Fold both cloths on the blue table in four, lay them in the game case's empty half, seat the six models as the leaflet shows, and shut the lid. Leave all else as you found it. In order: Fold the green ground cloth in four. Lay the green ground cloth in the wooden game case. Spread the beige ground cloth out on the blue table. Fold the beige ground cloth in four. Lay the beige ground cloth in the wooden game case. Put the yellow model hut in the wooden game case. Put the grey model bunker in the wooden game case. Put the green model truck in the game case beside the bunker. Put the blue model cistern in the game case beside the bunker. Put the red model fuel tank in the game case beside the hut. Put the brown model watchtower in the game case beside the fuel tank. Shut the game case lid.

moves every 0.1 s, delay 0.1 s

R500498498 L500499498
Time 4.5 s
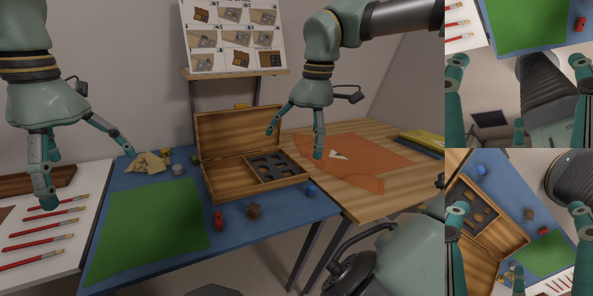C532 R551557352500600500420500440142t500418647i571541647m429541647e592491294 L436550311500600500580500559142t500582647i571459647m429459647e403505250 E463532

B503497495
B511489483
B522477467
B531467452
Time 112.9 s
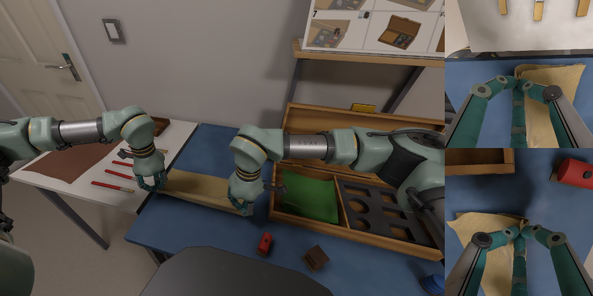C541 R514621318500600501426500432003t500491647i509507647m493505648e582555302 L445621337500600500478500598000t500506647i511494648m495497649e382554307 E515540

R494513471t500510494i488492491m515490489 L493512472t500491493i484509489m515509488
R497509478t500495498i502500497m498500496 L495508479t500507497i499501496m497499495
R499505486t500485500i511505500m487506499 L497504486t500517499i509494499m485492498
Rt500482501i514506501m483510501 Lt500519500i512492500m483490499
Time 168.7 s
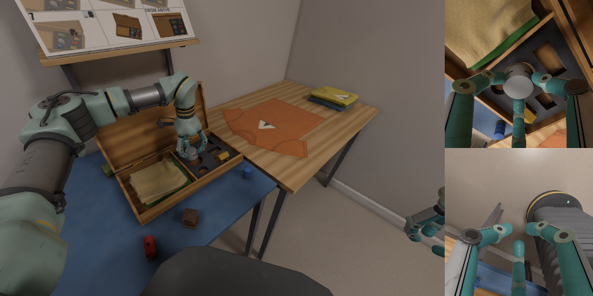C541 R601591285500600500429500429023t500480647i517509646m483509646e642544229 L471610375499600500449500586043t500529646i526485646m475486647e416550330 E515540

hold
hold
L500500499
hold
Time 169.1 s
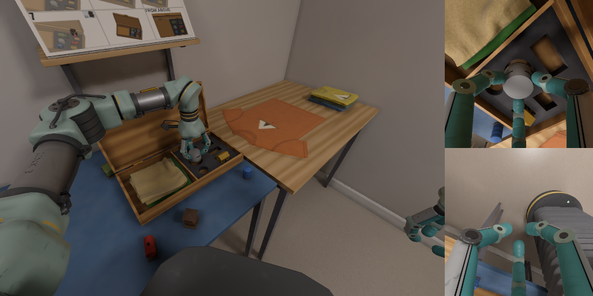C541 R601591285500600500429500429023t500480647i517509646m483509646e642544229 L473613376500600500450500586043t500529646i526486646m475486647e418552330 E515540

hold
hold
hold
L498499498
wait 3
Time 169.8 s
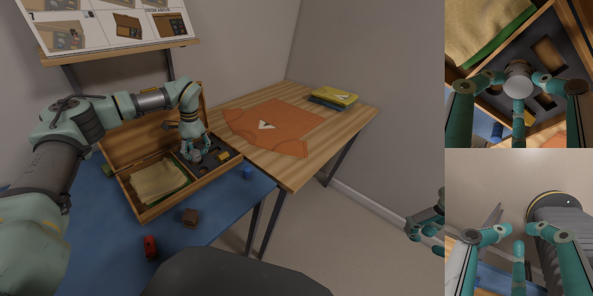C541 R601591285500600500429500429023t500480647i517509646m483509646e642544229 L472613376500600501449500586043t500529646i526486646m475486647e418553330 E515540

hold
L499499499500500501500
L500499499500501503500
L501498499500501505500
L502498499501501507500
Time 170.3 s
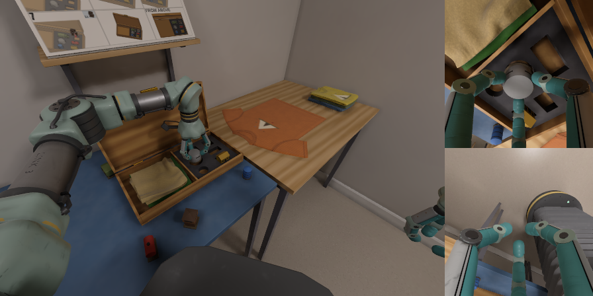C541 R601591285500600500429500429023t500480647i517509646m483509646e642544229 L472613376498600500450499586043t500529646i526486646m475486647e418553330 E515540

L504498499502500510500
L504499499502500512500
L504499499502500512500
L503499499502501511500
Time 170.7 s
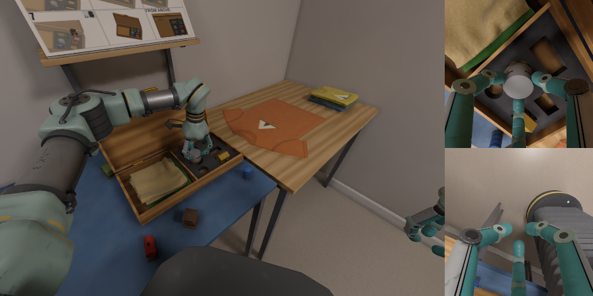C541 R601591285500600500429500429023t500480647i517509646m483509646e642544229 L473613376488599502451492587043t500529646i526486646m475486647e423550332 E515540

L503499499501501508500
L501498499501500506500i489506496m510507496
L500500499
L500502499
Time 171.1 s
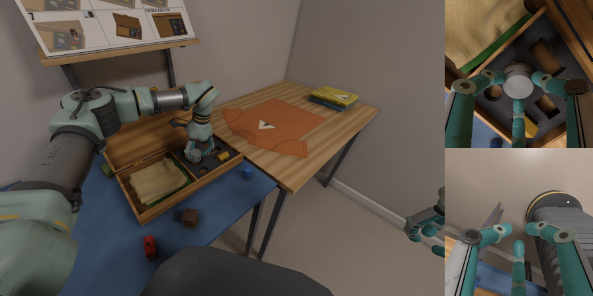C541 R601591285500600500429500429023t500480647i517509646m483509646e642544229 L474613376478598503452486587043t500529646i526485646m475486647e429548333 E515540

L499506499
L499509499
L499511499
L499511499t500493498i492504497m508505497
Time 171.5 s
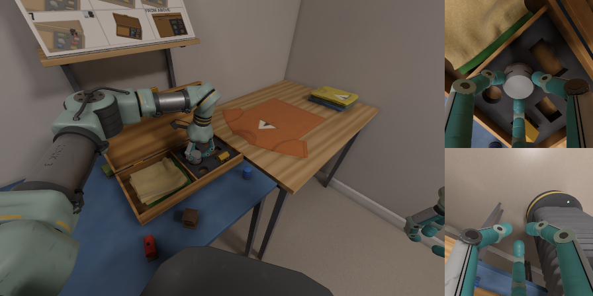C541 R601591285500600500429500429023t500480647i517509646m483509646e642544229 L474616376478597503452486587043t500529646i526485646m475486647e429549333 E515540

L499509499t500498499i497502499m503502499
L499507499t500501500i501500500m499500500
Lt500502500i502499500m498499500
Lt500503500i503498500m497498500
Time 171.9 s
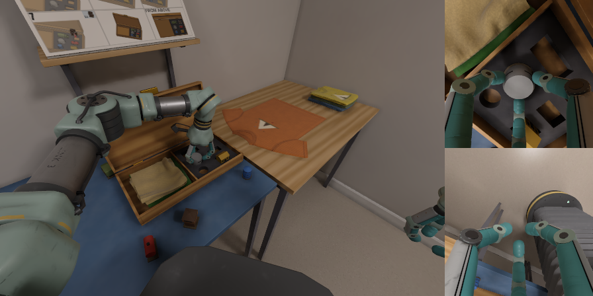C541 R601591285500600500429500429023t500480647i517509646m483509646e642544229 L474619376478597503452486587045t500531646i527485647m473485647e429551333 E515540

Lt500503500m497498500
hold
Li501499500
Lt500501500m499499500
hold
L499494499
L498489499m501500500
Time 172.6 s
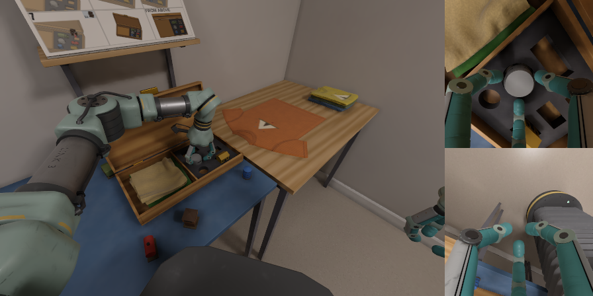C541 R601591285500600500429500429023t500480647i517509646m483509646e642544229 L474619376478597503452486587052t500534646i529483647m470483647e429551334 E515540

L493481495t500496499i495503498m506503498
L486475490500499499500t500498500i499501500m502501500
L473472482501498497500t500497499i496502499m504502499
L461473475501496496500t500500501i501499501m499499501
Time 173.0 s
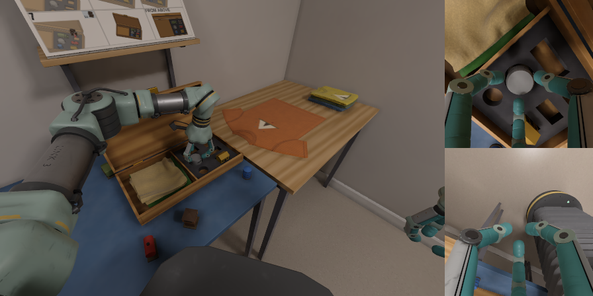C541 R601591285500600500429500429023t500480647i517509646m483509646e642544229 L472615375478597504452486587047t500532646i527484646m473485646e427549333 E515540

L449480467501495495500
L442487463500495495500
L438493460500495495500i501500500
L436497459500494494500m499500500
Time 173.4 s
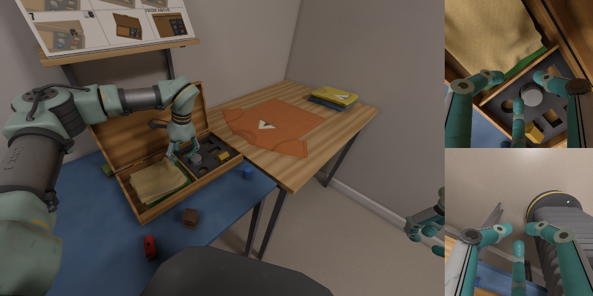C541 R601591285500600500429500429023t500480647i517509646m483509646e642544229 L459608366483598504447487584048t500532647i528484646m473484647e409545326 E515540

L436498458500494494500
L435499457500494494500
L436499457500494495500
L436499457501494495500
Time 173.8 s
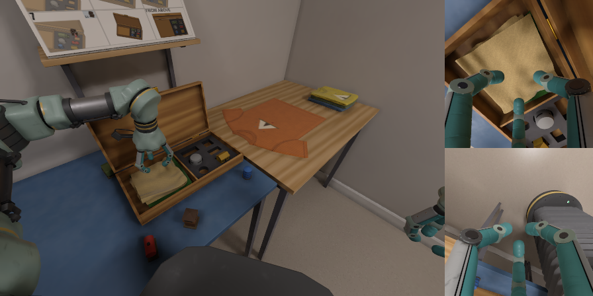C541 R601591286500600500429500429023t500480647i517509646m483509646e642544229 L439607354489599504442490581048t500532647i528484646m472484647e387548312 E515540

L436499458501494495500
L436499460501495495500
L436499467500495495500
L436499477500494494500
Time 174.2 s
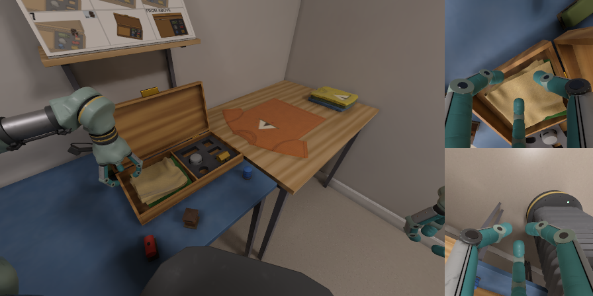C540 R601591286500600500429500429023t500480647i517509646m483509646e642544229 L418607341494600504436493577049t500532647i528484646m472484647e369551291 E515540

L435499492500494494500
L435499508500494494500
L436499522500495495500
L439499533500495495500
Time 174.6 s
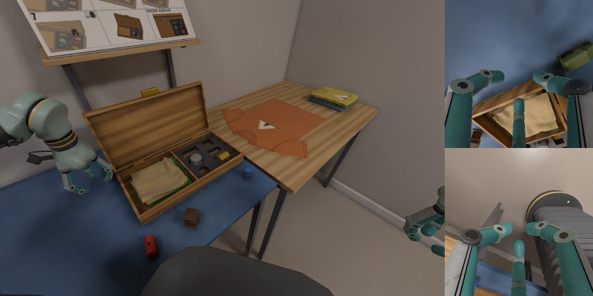C540 R601591286500600500429500429023t500480647i517509646m483509646e642544230 L398607337501600504431498572049t500532647i528484646m472484647e361554274 E515540

L445499543500494495500
L454499550500494495500
L470502554500494495500
Re500501501 L485507554500495495500e525492550
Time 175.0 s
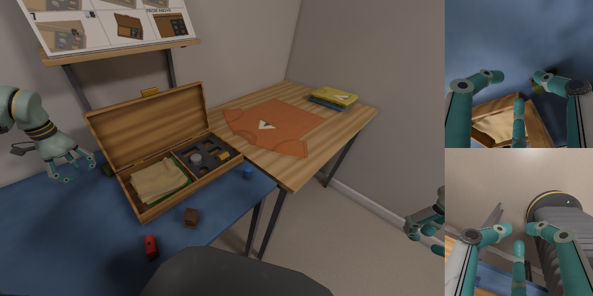C540 R602591286500600500429500429023t500480647i517509646m483509646e643544230 L380608349507600504427503568049t500532647i528484646m472484647e363554278 E515540

L503515548500495495500
L514519538501495496500
L518519526501496497500
L517517515501497498500
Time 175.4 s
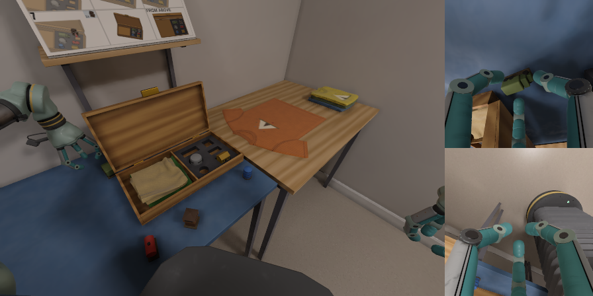C541 R601591286500600500429500429023t500480647i517509646m483509646e643544229 L379612365513599503424508564049t500532647i528484646m472484647e370552292 E515540

L512511508
L507505503
hold
hold
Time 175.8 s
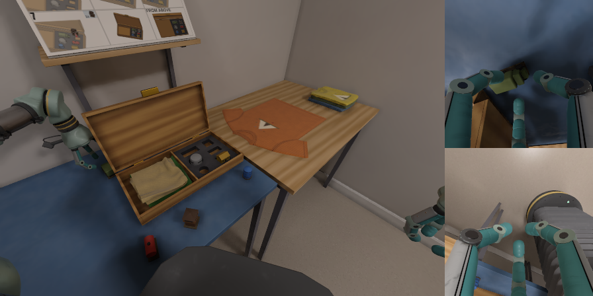C540 R601591286500600500429500429023t500480647i517509646m483509646e643544229 L383616369515599504422509562049t500532647i528484646m472484647e373554296 E515540

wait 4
L501498499
hold
hold
L502500498500501500500
L502503498500502500500
L503509497500503500500
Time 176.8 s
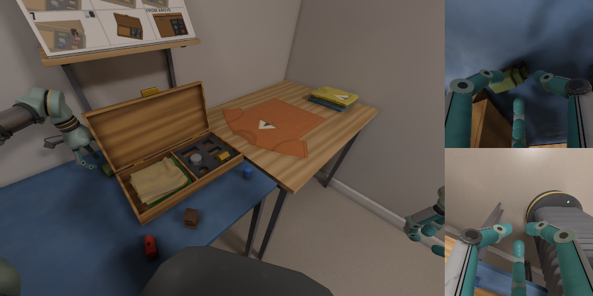C540 R601591286500600500429500429023t500480647i517509646m483509646e642544229 L383617369515599504422509562049t500532647i528484646m472484647e373554296 E515540

L503513497500503500500
L504516498500503500500
L503516499t500495500i497502500m504502500
L503514499t500487500i490506500m511506500
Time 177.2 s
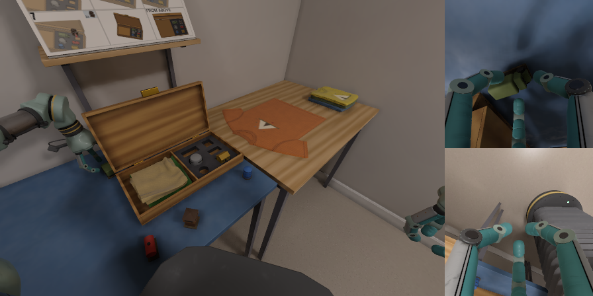C540 R601591286500600500429500429023t500480647i517509646m483509646e643544229 L384621369515599504424509565048t500532647i528484646m472484647e373555296 E515540

L502510499t500487500
Lt500489500i490506500m511506500
L501502499t500498499i498501499m503502499
Lt500496497i494503497m507504496
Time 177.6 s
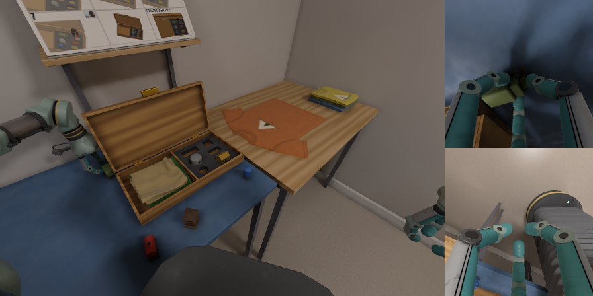C540 R601591286500600500429500429023t500480647i517509646m483509646e642544230 L385624369515599504425509565029t500521648i521489647m480489648e373556297 E515540

Lt500493495i490505494m511506493
Lt500492496
hold
hold
Lm510505496
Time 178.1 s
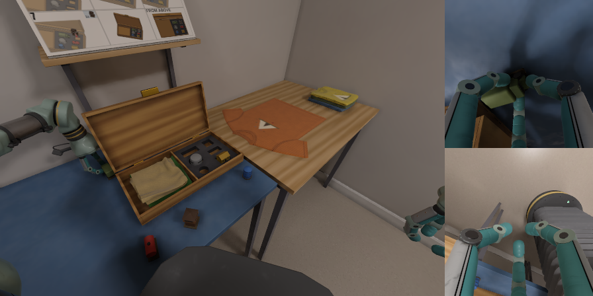C540 R601591286500600500429500429023t500480647i517509646m483509646e642544230 L385625369515599504425509565027t500520646i520489645m481489646e373556297 E515540

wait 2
L500498499
L496494499
L491488498
L482482495
L474478490
L469479480
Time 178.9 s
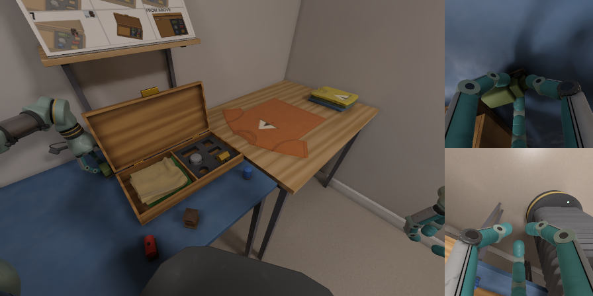C541 R601591286500600500429500429023t500480647i517509646m483509646e642544229 L382623369515599504425509565027t500520646i520489645m481489646e373556296 E515540

L466482472
L465490468
L466497468
L473504475
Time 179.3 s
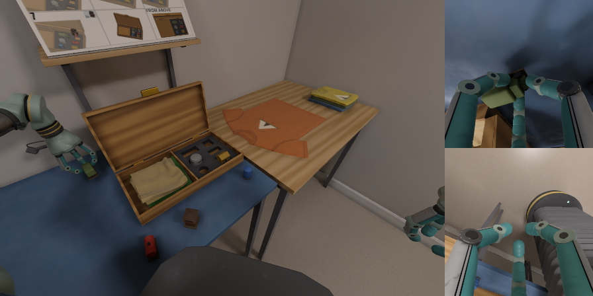C540 R601591286500600500429500429023t500480647i517509646m483509646e643544229 L372617362515599504425509565027t500520646i520489645m481489646e368554289 E515540

L481507483i490504496m511504495
L490506491
hold
hold
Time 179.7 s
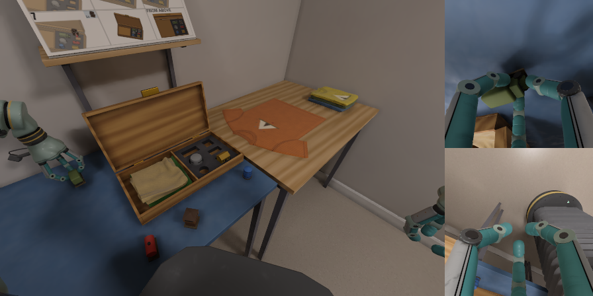C540 R602591286500600500429500429023t500480647i517509646m483509646e643544230 L364620356515599504425509565027t500520646i520489646m481489646e366555284 E515540

L500498498
hold
hold
L501499499
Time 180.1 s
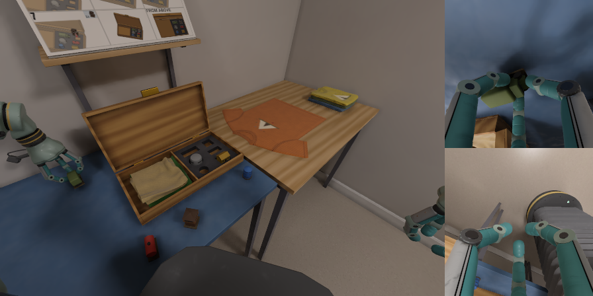C540 R601591286500600500429500429023t500480647i517509646m483509646e643544230 L364620355515599504425509565027t500520646i520489646m481489646e365555283 E515540

L501501499
L501504499
L501506500
L501508500
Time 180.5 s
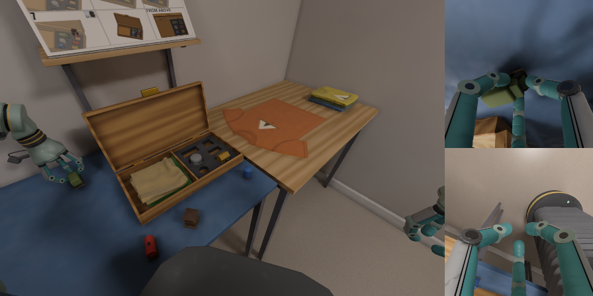C540 R601591286500600500429500429023t500480647i517509646m483509646e643544230 L364621355515599504425509565027t500520646i520489646m481489646e365555283 E515540

L501508499499500501500t500496498i491503497m508504497
L501507499t500498499i497501499m503501499
L501505499t500501500i501500500m499500500
Lt500502500i502499500m498499500
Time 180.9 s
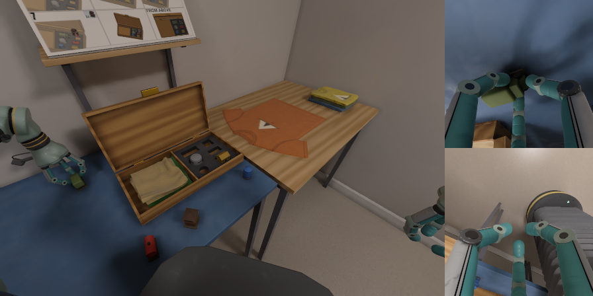C540 R602591286500600500429500429023t500480647i517509646m483509646e643544230 L364624356514599503425509565029t500520646i521488646m480488646e366556284 E515540

L500500499t500504500i503499500m497498500
Lt500504500i503498500m497498500
Lt500509500i506496500m494496500
Lt500508501i504497500
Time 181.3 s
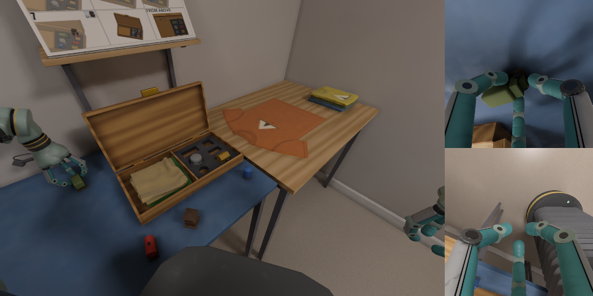C540 R601591286500600500429500429023t500480647i517509646m483509646e643544230 L364625356514599503425509565036t500524646i524487646m477487646e366556285 E515540

hold
Lm498499500
L500494499t500502500
L500490499i501499500m499500500
L499482498500502500500
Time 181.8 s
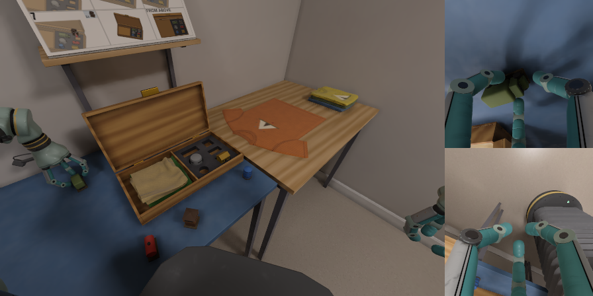C540 R601591286500600500429500429023t500480647i517509646m483509646e643544230 L364624356514599503425509565047t500532647i528485646m473484646e366556285 E515540

L499477497500505500500
L500476496500511501500
L503478494500518502500
L506483492500527503500
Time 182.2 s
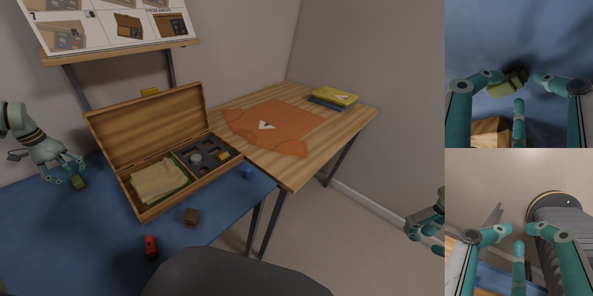C540 R601591286500600500429500429023t500480647i517509646m483509646e643544230 L364619355514599502428509569049t500533646i528484646m472484646e366555284 E515540

L509489491500535503500
L511493490500540504500
L513496490500542504500
L513497490500542505500
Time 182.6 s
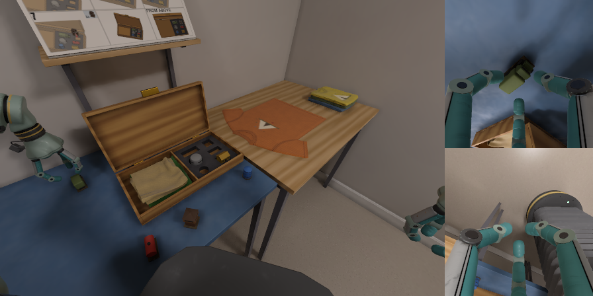C540 R601591286500600500429500429023t500480647i517509646m483509646e643544230 L366615353511599498455507589049t500533646i528484646m472484646e365554284 E515540

L513497490499542504500
L512497490499540504500
L511497491500536503500
L508497493500528503500
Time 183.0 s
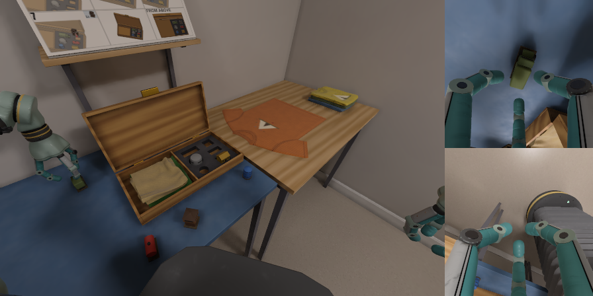C540 R601591286500600500429500429023t500480647i517509646m483509646e643544230 L369614350504600494499506600049t500533646i528484646m472484646e365554283 E515540

L506497495500520502500
hold
hold
L501499498500502500500
